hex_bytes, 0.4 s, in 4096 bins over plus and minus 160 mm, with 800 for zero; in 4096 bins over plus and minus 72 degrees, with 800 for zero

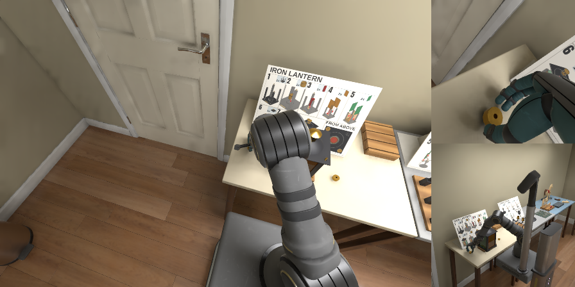R 154 725 475, 0 100 0, 12 0 99, 30, tips 13 19 104, 20 62 105, 5 62 105. Base. Head 16 56. Camera 747, 0 83 56, 100 0 0

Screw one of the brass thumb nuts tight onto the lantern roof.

800806812800800800B277F47B281D8007FD8098007F5814800800800800800
